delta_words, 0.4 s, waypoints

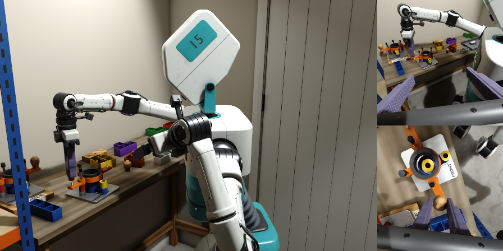R -421 553 1283, 0 100 0, 50 0 -86, 32. L -85 367 1029, -38 46 80, 85 -16 50, 128. Base. Camera 1515, 0 28 96, 100 0 0

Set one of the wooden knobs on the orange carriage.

R down 7 tipaway 0 close 10 L right 0 B500500500
